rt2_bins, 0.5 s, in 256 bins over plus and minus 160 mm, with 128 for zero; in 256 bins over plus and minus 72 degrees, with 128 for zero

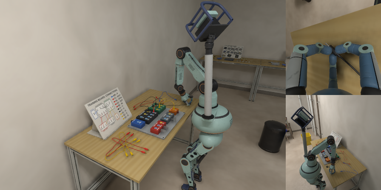R 185 -231 826, -38 -42 -82, 56 60 -57, 11, tips 0 -13 131, 13 6 132, -13 6 132. Base. Camera -302 1486 1661, 49 -78 -39, -85 -53 0

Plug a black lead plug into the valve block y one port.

0 128 128 159 128 128 128 255 128 128 127 125 127 127 130 128 127 128 128 128
